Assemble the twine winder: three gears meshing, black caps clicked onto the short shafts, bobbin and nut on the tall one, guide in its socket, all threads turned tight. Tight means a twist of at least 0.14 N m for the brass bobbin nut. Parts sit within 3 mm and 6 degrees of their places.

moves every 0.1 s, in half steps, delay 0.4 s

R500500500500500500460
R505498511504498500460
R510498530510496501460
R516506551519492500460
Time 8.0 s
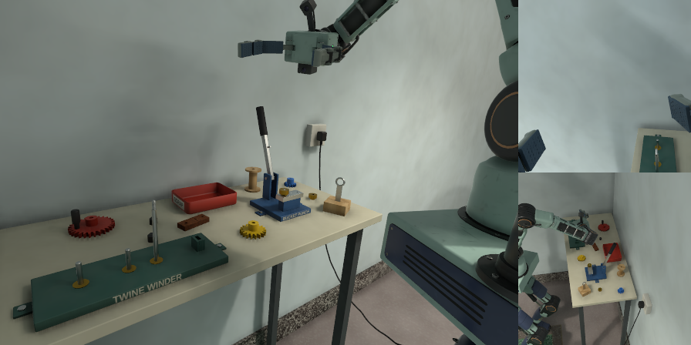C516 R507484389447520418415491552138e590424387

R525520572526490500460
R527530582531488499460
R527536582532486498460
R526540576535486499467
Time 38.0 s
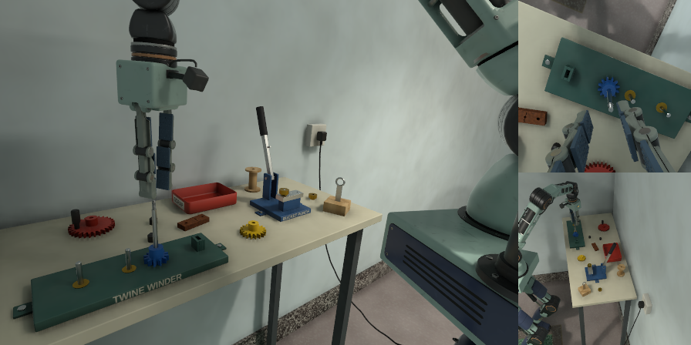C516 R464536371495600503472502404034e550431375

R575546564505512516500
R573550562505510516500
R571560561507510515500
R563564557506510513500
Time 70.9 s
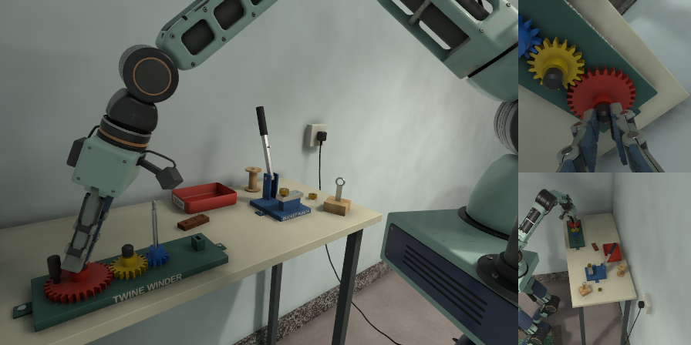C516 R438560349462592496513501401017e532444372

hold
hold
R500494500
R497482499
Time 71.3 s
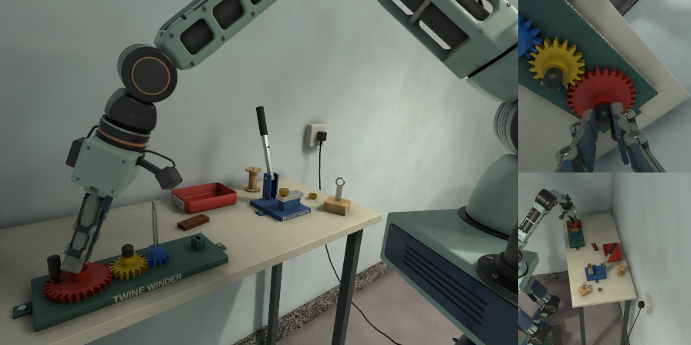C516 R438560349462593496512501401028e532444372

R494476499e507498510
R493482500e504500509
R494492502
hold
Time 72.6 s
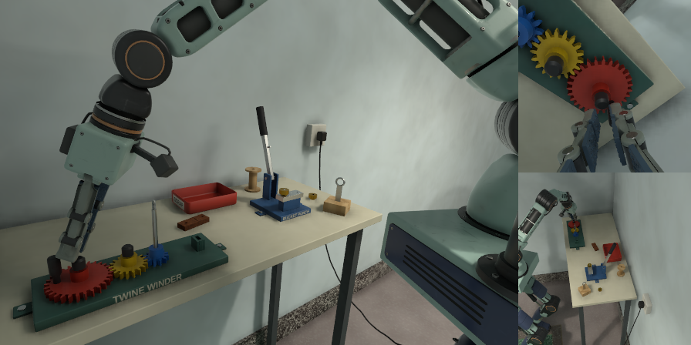C516 R437556349462593496512501401003e533444373

R500520500
R500526500
R503530501
R501532502
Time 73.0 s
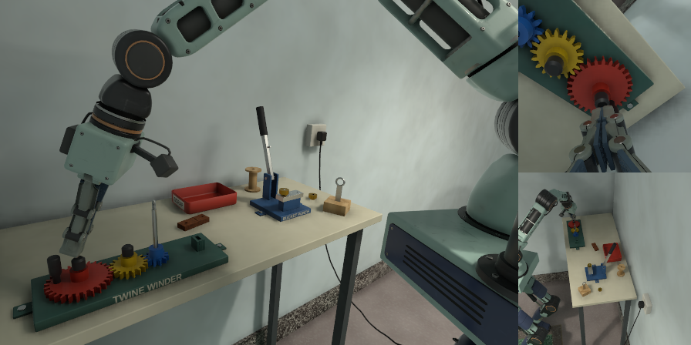C516 R436556349462593496512501401000e533444373

hold
hold
R500498500
R501464502
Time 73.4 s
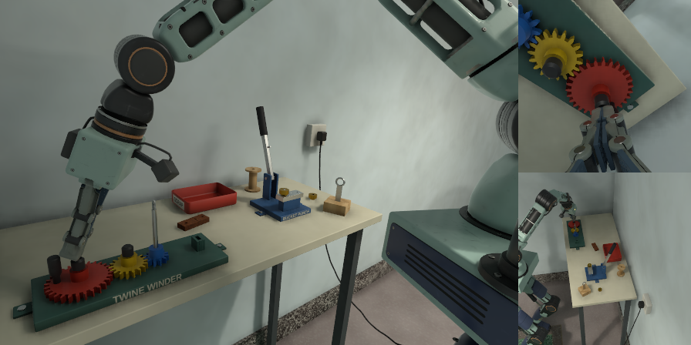C516 R437558349461592496513501401000e532444373

R504426507
R515406516
R534420538498498501500
R554440558498496501500
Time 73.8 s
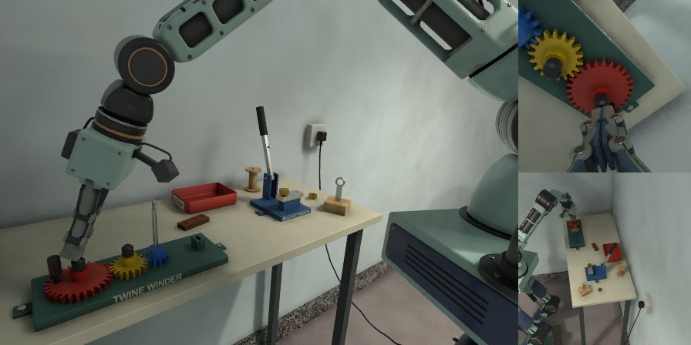C516 R437557349462593496512501401000e534443373

R571458573
R578472573500498500500
R580484572500496500500
R582488575
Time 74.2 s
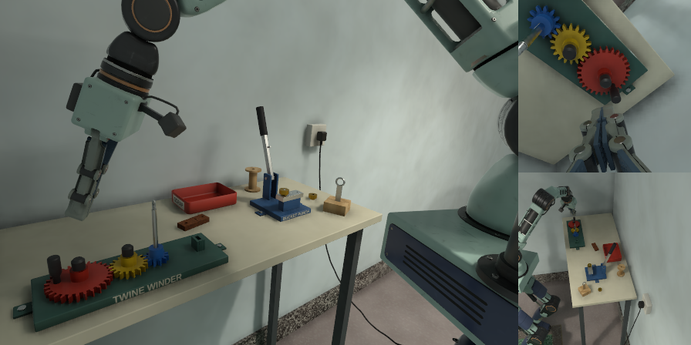C516 R442539355462592496513501401000e547434377

R583492577500498500500e582482528
R581496574500496500540
R585500576500496500540
R584500574500496500540
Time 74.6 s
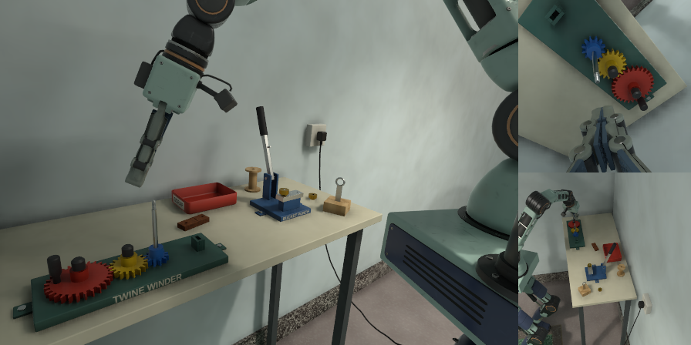C516 R459534370461592495516501401000e565427382

R581502574500498500540
R582506578499498498540
R581508581499496498536
R580508579500496500500
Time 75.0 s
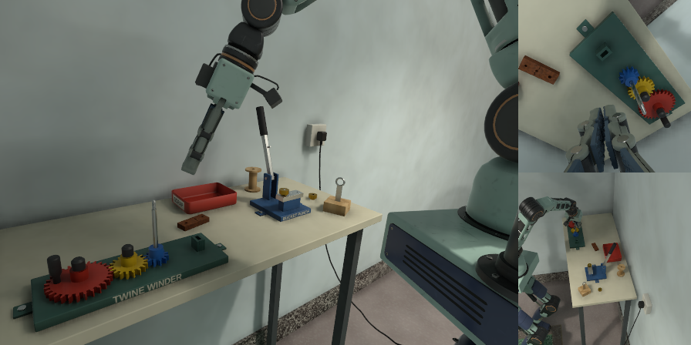C516 R477533386460592494518501402014e583424387

R575508580
R574510581500498500500
R573514586500496500500
R568514587500496500500
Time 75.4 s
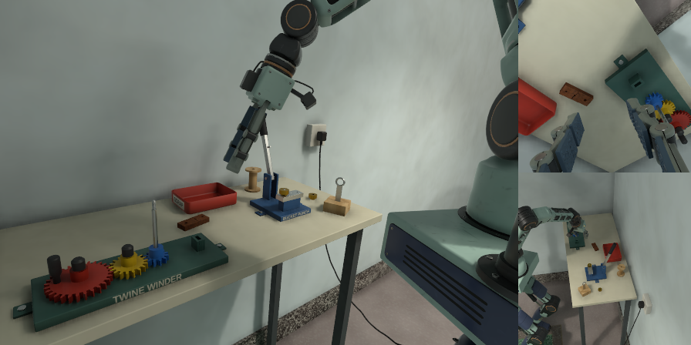C516 R495534402460591492521501402070e599426392

R561516591500498500500
R555518596500498500500
R545520599
R535520601500498500500e520554549
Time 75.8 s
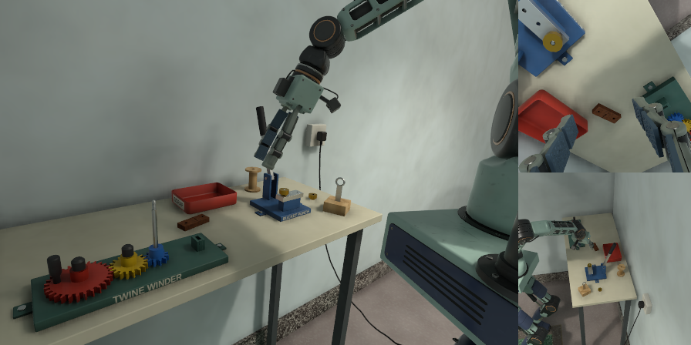C516 R511536420459591491523501403071e613433398

R518522605500496500500
R502524606
R477526601503498501500
R455528596503498501500
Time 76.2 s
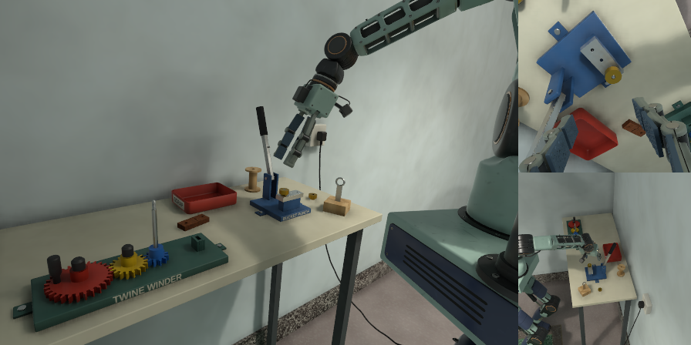C516 R523540441459591490525500403071e620443408

R435528583503498501500
R420526568
R414524548503500501500
R421522529
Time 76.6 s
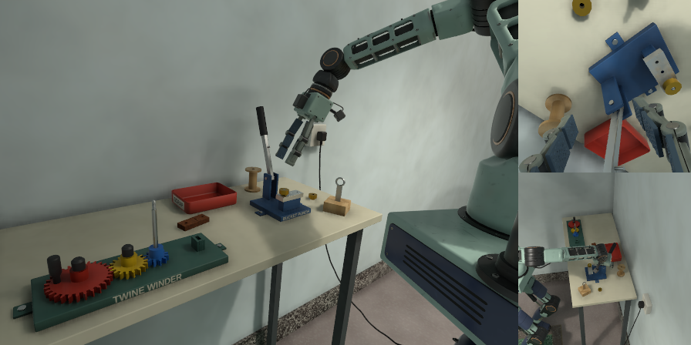C516 R522545463459590488528500404071e613457421

R451512513503500501500
hold
R497496499
hold
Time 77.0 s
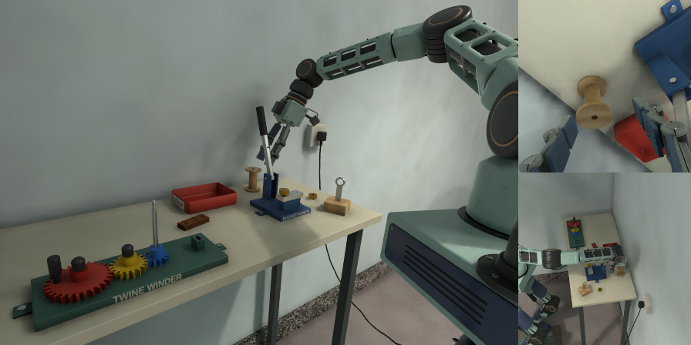C516 R506551477459590487529499404071e596469429

hold
hold
R498498501
hold
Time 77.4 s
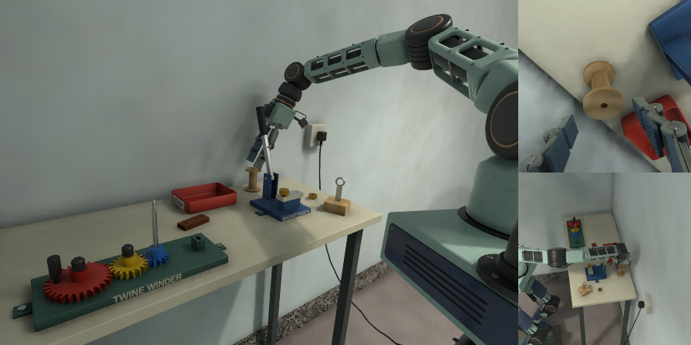C516 R502552478459591488529500404071e594469429

hold
hold
R501514497498500501500
R502528496
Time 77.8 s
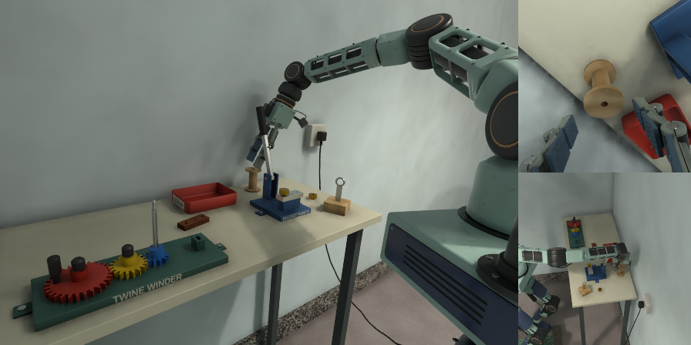C516 R502552478459591488529501404071e594469429

R503532498e507518507
R502526499e506516506
R500514500
R500504500
hold
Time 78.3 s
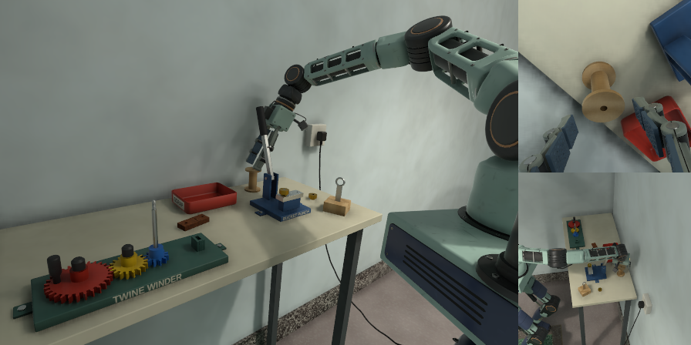C516 R502555477459590488529500404071e595471430

R500500500500500500471
hold
hold
hold
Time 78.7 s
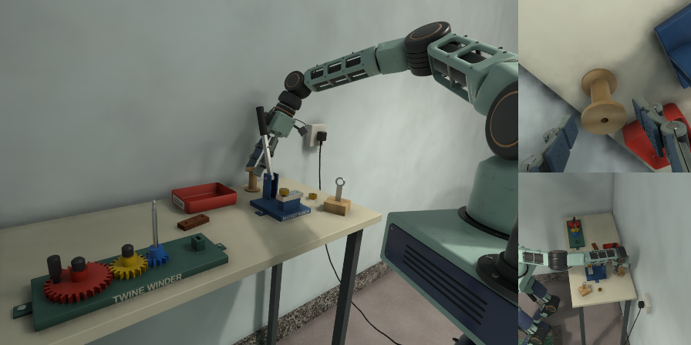C516 R502558477459590488529500404071e595473431

hold
hold
hold
hold
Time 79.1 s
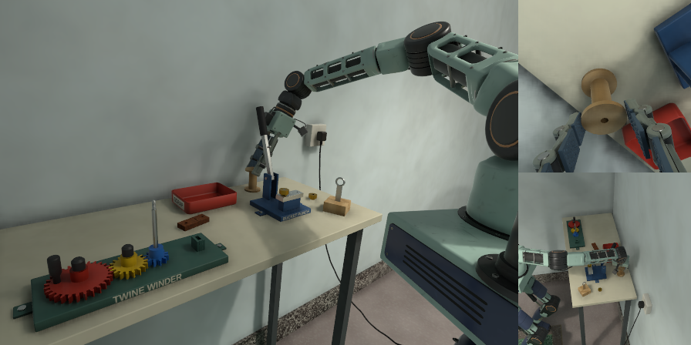C516 R502558477459590488529500404047e595473431

R500500500500500500490
R503496501
R515476497
R529452493500502500500
R548434483500504500500
R561428470500504500500
R567428457500506500500
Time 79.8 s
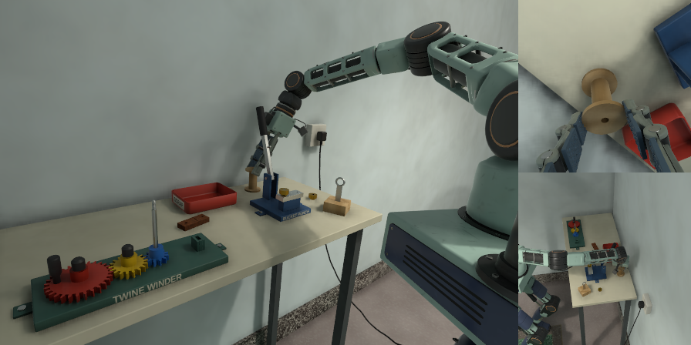C516 R503557477459590487529500404047e596471430

R567434445497506499500
R561442432497506499500e566438440
R549448421497506499500
R525460405497506499500
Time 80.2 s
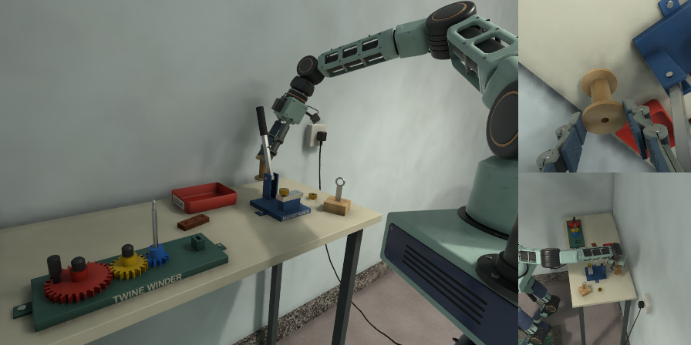C516 R514543472458590490526501403047e609457422

R499470398497508499500
R473480399499508498500
R454486403498508501500
R441492409498508501500
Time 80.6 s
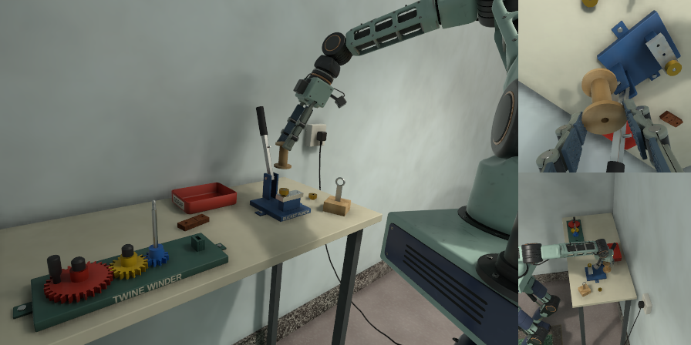C516 R525531457457590492520501402047e621443407

R435492411498510501500
R430492414497510499500
R428490415498510501500
R430492417500508500500
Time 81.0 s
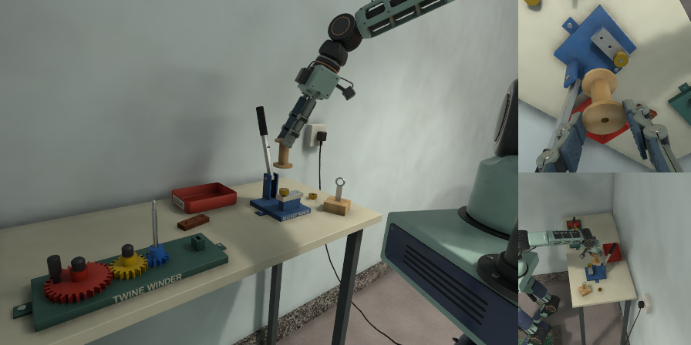C516 R518527435457590495514501401047e616431395

R430492414500508500500
R428492415498510501500
R430490417498510501500
R431490416498510501500
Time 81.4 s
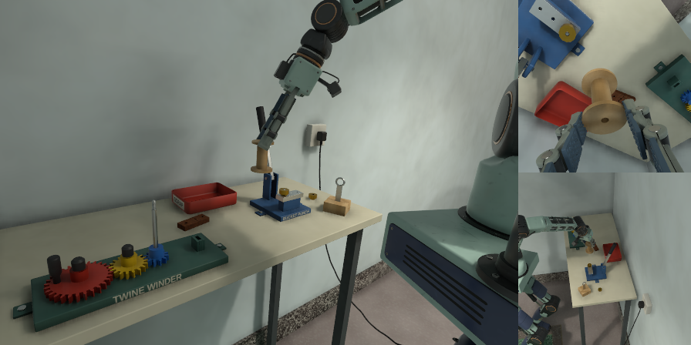C516 R503526417457590498506500400047e604424386

R433492415500510500500
R433492415501510502500
R433492415499510503500
R434494412498510501500
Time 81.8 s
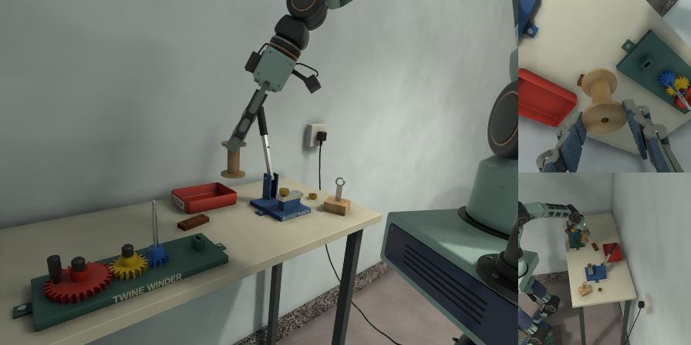C516 R487524399457590501499500400047e590419376

R436496413500508500500
R444502422500508500500
R458506439498506501500
R478506466
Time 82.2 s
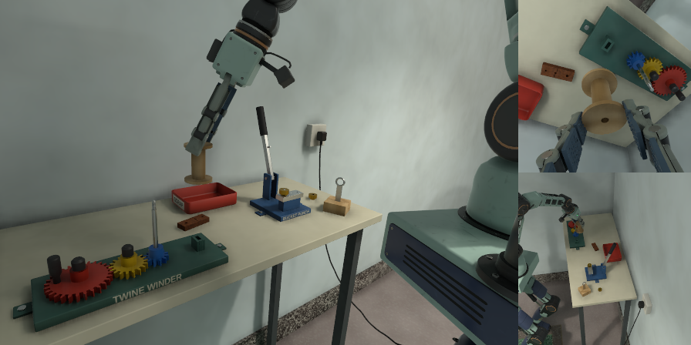C516 R473522381457590504491500400047e578418369

R492502488
hold
hold
hold
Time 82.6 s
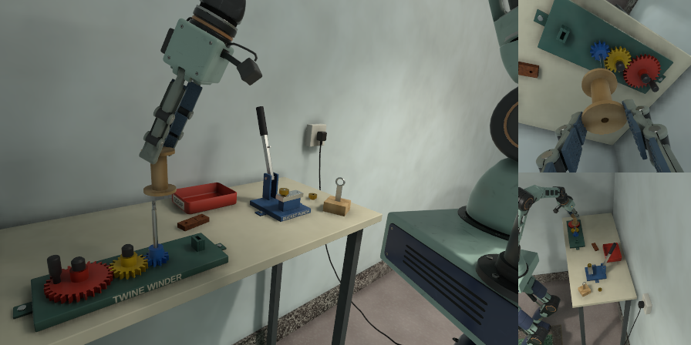C516 R462523366457590507485500401047e569420368

R501504502e498502508
R499508503e497504509
R499512503e496504505
R500512500e494502502
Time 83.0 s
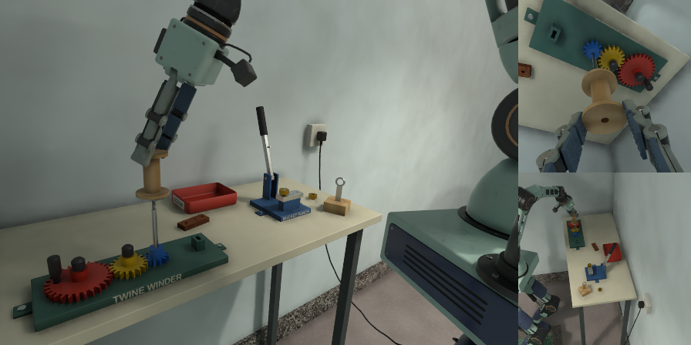C516 R461523366457590506486500401047e569420368

R500512500e496502500
R501512502e494502502
R500510500e495502503
R500510500501500502500e494502502
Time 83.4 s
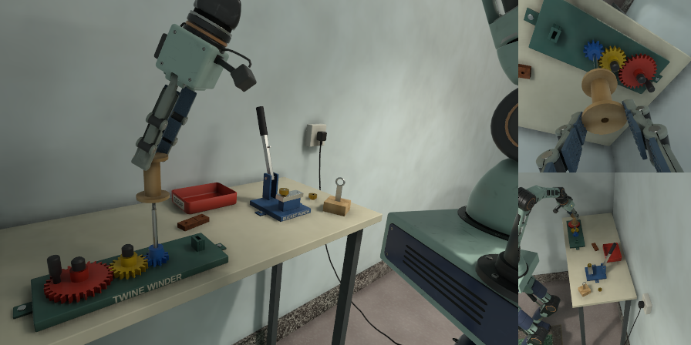C516 R461525366457590506486500401047e568421369

R500512500
R500512500
R500510500
R500510500
